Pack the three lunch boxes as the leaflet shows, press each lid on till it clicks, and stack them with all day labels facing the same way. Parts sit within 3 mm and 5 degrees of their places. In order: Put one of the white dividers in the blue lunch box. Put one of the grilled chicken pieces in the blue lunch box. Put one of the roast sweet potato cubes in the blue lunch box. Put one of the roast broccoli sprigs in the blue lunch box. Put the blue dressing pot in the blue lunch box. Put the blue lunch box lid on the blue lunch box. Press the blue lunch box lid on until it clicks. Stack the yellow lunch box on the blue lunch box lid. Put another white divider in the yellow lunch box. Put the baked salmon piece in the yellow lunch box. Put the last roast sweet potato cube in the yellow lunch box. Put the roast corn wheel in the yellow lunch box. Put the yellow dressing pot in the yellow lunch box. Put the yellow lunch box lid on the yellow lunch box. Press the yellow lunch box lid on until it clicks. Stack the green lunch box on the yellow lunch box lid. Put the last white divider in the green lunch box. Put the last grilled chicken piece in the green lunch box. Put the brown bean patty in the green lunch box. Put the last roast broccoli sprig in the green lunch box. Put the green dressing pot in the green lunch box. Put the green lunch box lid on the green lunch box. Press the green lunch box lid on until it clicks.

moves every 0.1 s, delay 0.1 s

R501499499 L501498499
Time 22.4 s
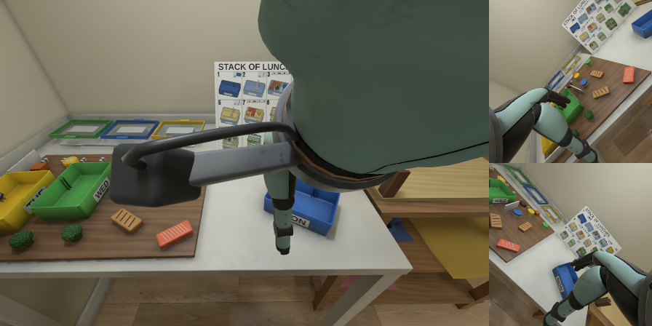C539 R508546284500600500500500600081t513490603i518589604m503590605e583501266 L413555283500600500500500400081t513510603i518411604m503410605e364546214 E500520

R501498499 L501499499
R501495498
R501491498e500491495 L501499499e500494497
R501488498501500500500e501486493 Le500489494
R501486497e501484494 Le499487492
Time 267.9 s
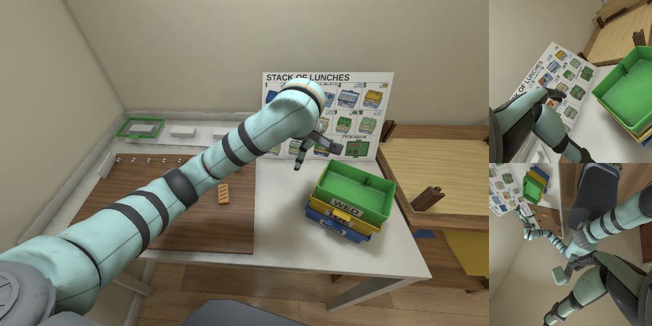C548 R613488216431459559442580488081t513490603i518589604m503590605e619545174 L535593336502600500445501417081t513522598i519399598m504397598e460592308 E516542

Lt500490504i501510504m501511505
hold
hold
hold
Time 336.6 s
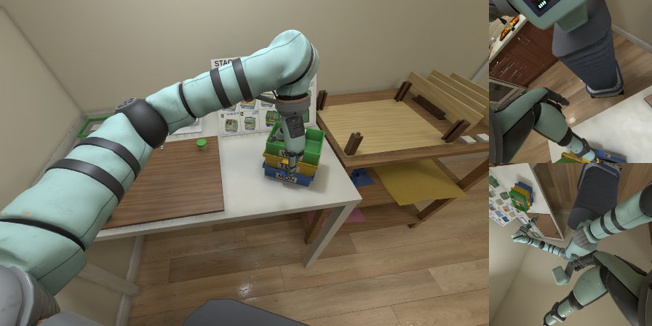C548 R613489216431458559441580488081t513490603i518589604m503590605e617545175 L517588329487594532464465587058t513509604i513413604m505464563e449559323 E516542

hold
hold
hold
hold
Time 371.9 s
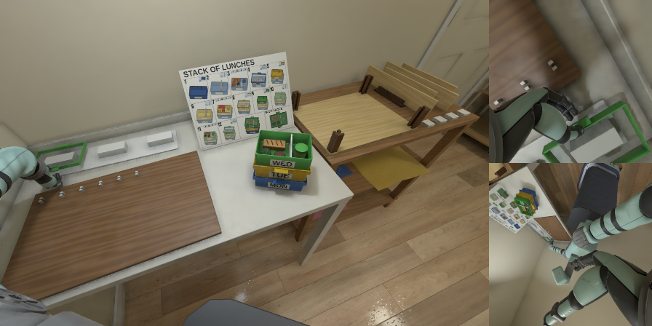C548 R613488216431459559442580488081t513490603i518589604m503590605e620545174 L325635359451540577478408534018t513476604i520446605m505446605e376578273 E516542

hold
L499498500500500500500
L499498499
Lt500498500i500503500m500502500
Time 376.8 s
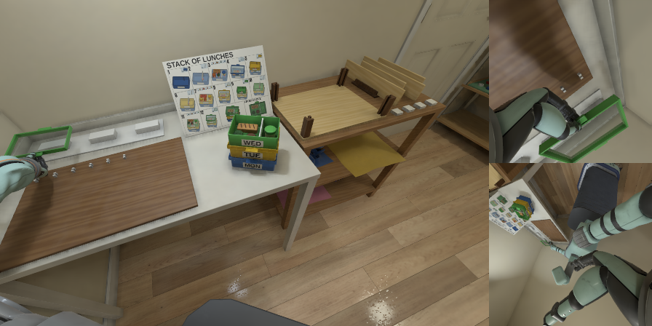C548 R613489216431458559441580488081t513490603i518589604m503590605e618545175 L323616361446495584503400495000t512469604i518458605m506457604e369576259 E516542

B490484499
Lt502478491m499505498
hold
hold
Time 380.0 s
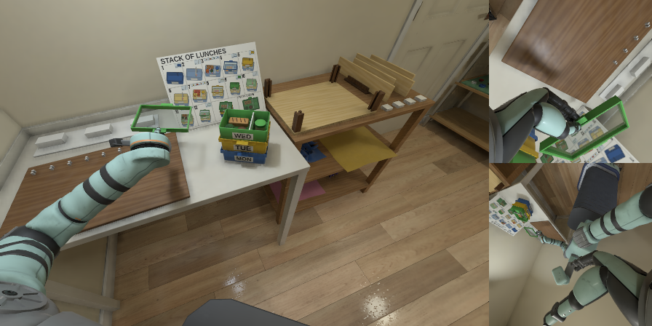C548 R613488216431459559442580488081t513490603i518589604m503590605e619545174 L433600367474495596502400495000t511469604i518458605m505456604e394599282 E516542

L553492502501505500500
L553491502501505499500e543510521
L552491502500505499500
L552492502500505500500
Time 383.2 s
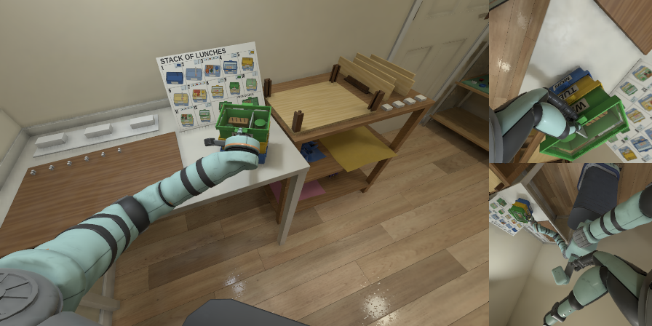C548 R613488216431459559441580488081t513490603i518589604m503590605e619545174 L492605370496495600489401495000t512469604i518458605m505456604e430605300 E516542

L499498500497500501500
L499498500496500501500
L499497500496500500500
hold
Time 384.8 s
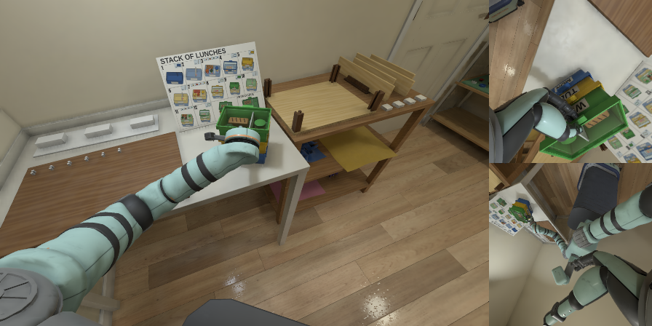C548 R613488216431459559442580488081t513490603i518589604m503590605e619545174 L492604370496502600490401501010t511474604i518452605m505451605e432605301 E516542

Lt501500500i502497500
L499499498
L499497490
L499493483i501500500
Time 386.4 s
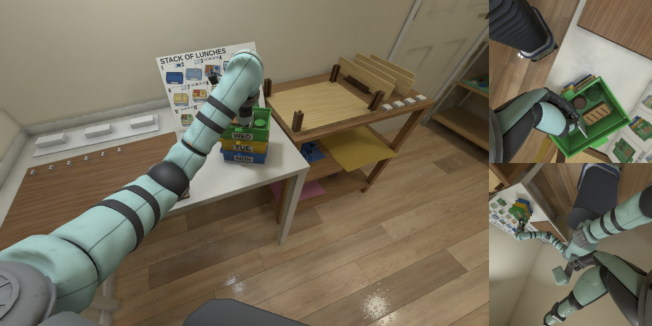C548 R613488216431459559441580488081t513490603i518589604m503590605e619545173 L495593381497552585495415552000t513464603i519454605m505455604e454589311 E516542

L501499515486501501500
L500501512488500501500
L499503508492500500500
L498505504496500500500
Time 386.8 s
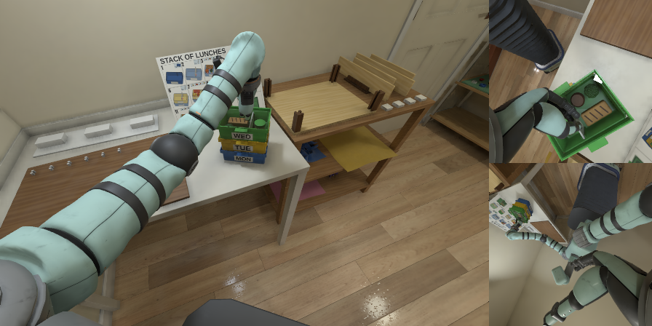C548 R613488215431459559441580488081t513490603i518589604m503590605e619545173 L496595387497569572497428569004t512469604i520452606m505452605e461574316 E516542

L498508501
L499510499500500500500
L499510499
L498508499
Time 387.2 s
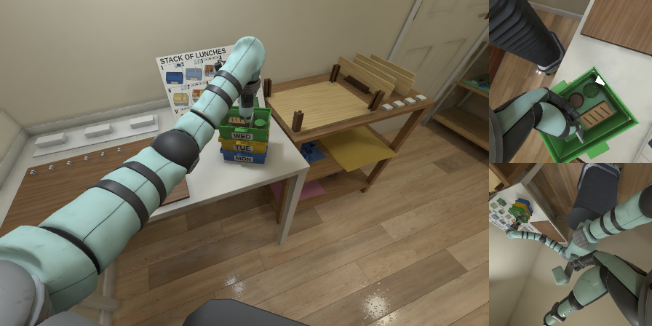C548 R613488215431459559442580488081t513490603i518589604m503590605e619545173 L496599388497571571497429571004t512469604i520452606m505452605e462573316 E516542

L498507499
L498508500
L498507501m501493503
L498504502i501497500m501491504
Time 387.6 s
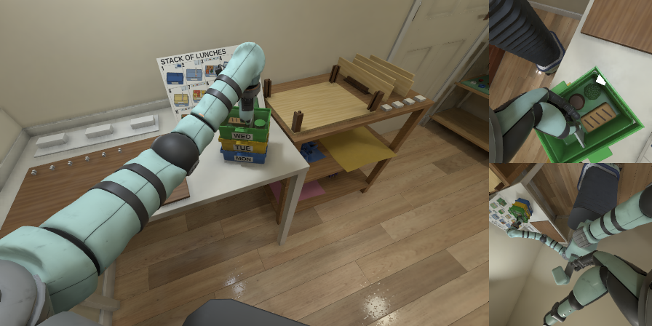C548 R613489216431459559442580488081t513490603i518589604m503590605e619545174 L496601388497571571497429571000t512469604i519455605m505459602e461574317 E516542

L498490502m501488505
L498475502i501496501m501487506
L499464501
L499460498i500500501m500501499
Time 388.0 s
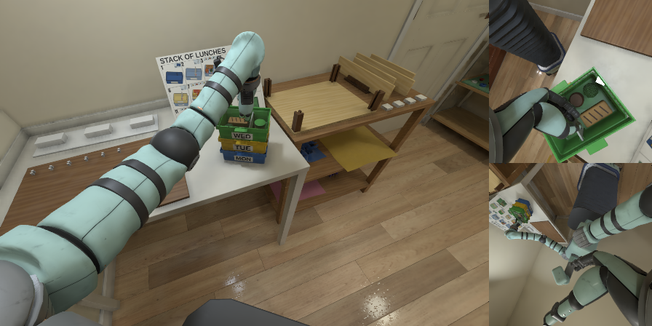C549 R613488216431459559442580487081t513490603i518589604m503590605e619545173 L496595388497571570497430571007t512469604i520451605m506448607e462571316 E516542

L499466496i500501500m500504498
L498475497
L498487499m500503499
hold
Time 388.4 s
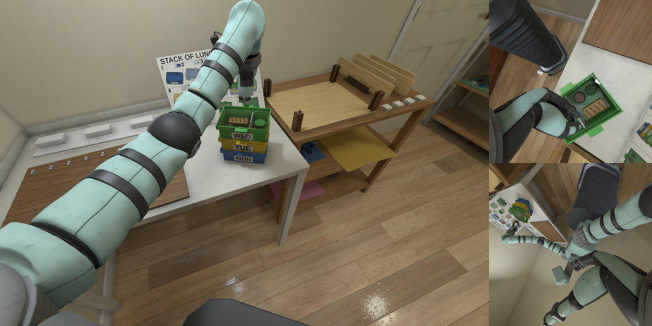C548 R613488215431459559441580488081t513490603i518589604m503590605e619545174 L496582388497571571497429570005t512469604i520452606m506451605e464564318 E516542

hold
hold
hold
hold
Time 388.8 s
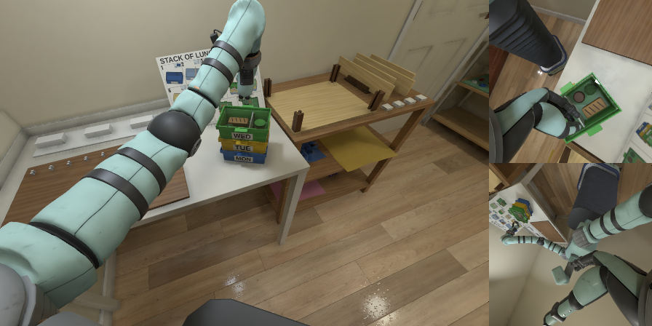C548 R613488215431459559442580487081t513490603i518589604m503590605e619545173 L496582388497571571497429571004t512469604i520452606m506452605e464563318 E516542

L498498498
L498498497
hold
hold
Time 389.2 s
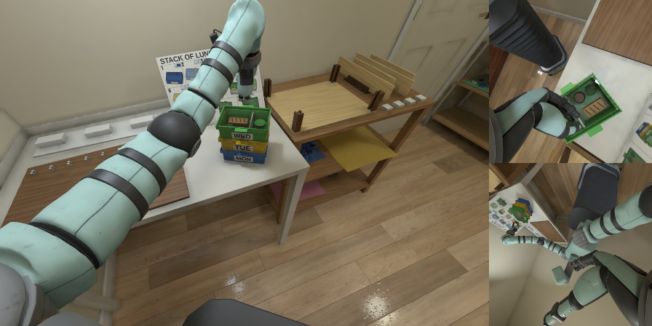C548 R613488215431459559441580488081t513490603i518589604m503590605e619545173 L496582387497571571497429571004t512469604i520452606m506452605e464563318 E516542

L499499499
hold
L498493497t500506500i500494500m500494500
L497483495t500512500i500489500m500488500
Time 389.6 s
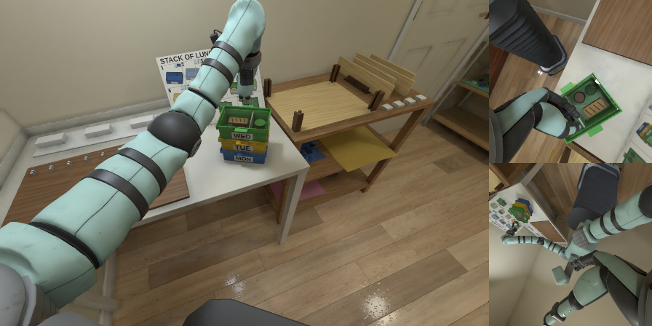C548 R613488215431459559442580488081t513490603i518589604m503590605e619545173 L496582387497571571497429571004t512469604i520452606m506452605e464563318 E516542

L493479488t500517500i500485500m500483500e491498502
L488481477501500499500t500519500i500482500m500482500e463498510
L483485469t500519500i500481500m500482500e442492511
L478493460499500500500t500519500i500481500m500482500e437484508
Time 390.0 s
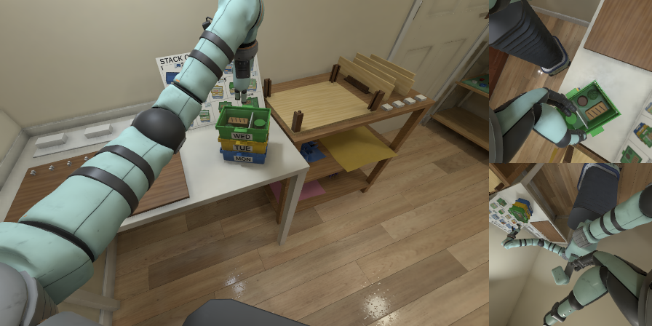C548 R613489215431459559441580488081t513490603i518589604m503590605e618545173 L493574381497569572496428569040t512487604i520435606m506434605e456562320 E516542

L477497455t501517500i500481499m500482500e438480501
L479498457497500500500t501515499i500486499m499485500e449478497
L482497462e460478494
L485498469t500505499i500497499e471482494
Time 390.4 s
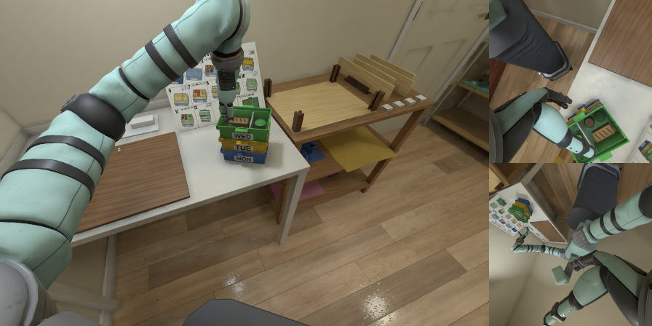C548 R613488215431459559442580488081t513490603i518589604m503590605e619545173 L485572363497569572497428569081t513507604i520412605m505413605e431555321 E516542

L488498477m500498500e479485494
L493500488
L497500496498500500500
hold
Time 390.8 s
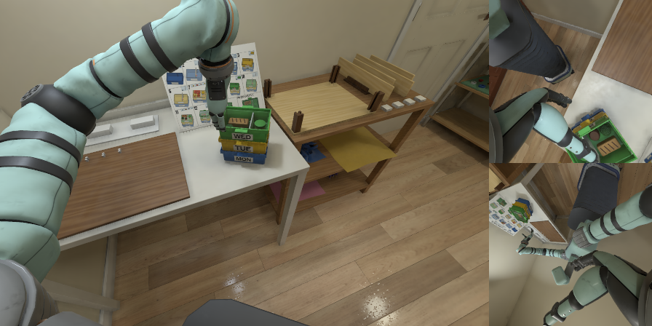C548 R613489216431459559442580488081t513490603i518589604m503590605e619545174 L481572356497570571497428570081t513510603i520413605m505410605e421549319 E516542

hold
hold
L498498499
hold
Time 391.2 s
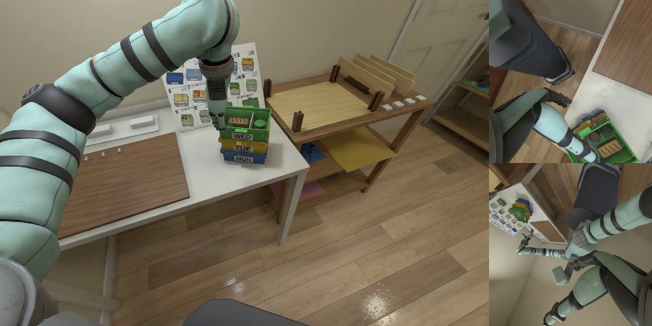C548 R613489216431459559441580488081t513490603i518589604m503590605e619545173 L481572355497571571497429571081t513510603i520413605m505410605e421549318 E516542

hold
L499499500
L499499501
hold
hold
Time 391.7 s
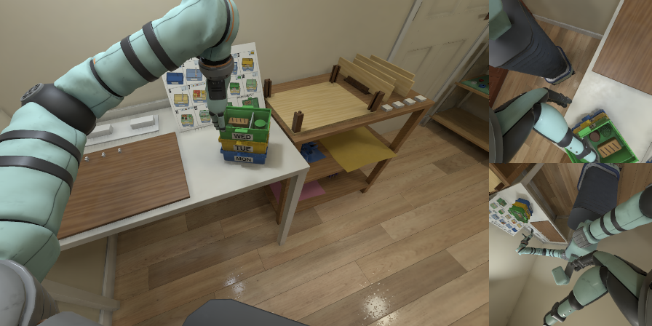C548 R613489216431459559442580488081t513490603i518589604m503590605e619545173 L481572356497571571497429571081t513510603i520413605m505410605e421549318 E516542

hold
hold
hold
hold
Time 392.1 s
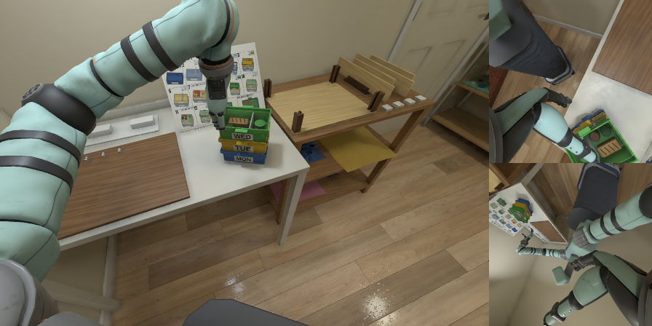C548 R613489216431459559442580488081t513490603i518589604m503590605e619545173 L481572356497571571497429571081t513510603i520413605m505410605e421549318 E516542

hold
hold
hold
hold
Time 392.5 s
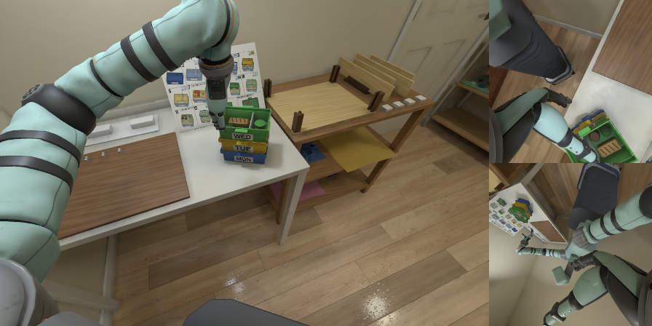C548 R613489216431459559441580488081t513490603i518589604m503590605e619545173 L481572356497571571497429571081t513510603i520413605m505410605e421549318 E516542

done
